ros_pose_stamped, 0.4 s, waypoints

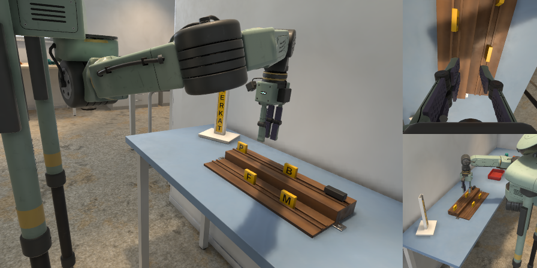R 682 -84 909, 0 0 -100, -93 -36 0, 32. Base. Camera 248 -659 1127, 36 88 -32, 93 -36 6
pose: {position: {x: 0.6823, y: -0.0844, z: 0.9087}, orientation: {x: -0.825, y: 0.566, z: 0.000, w: 0.001}}
gripper: {position: 0.0324}
base: {forward: 0.0000, left: 0.0000, turn_left: 0.000}

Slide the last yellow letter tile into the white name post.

pose: {position: {x: 0.6661, y: -0.2295, z: 0.8307}, orientation: {x: -0.786, y: 0.618, z: 0.000, w: -0.002}}
base: {forward: 0.0000, left: -0.0001, turn_left: 0.000}
